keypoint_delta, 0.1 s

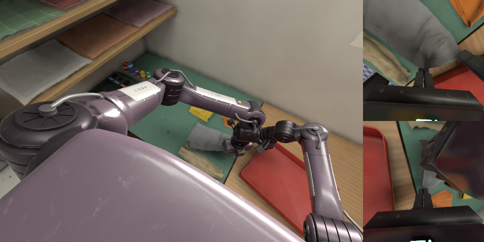R 320 674 282, -27 94 22, -72 -35 60, 2. L 237 677 220, 5 100 -4, 99 -5 16, 3. Base. Head 35 59. Camera 762, 0 86 51, 100 0 0

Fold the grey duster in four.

R509492495495497504502499499 L512491496496500499505499500 B500500500
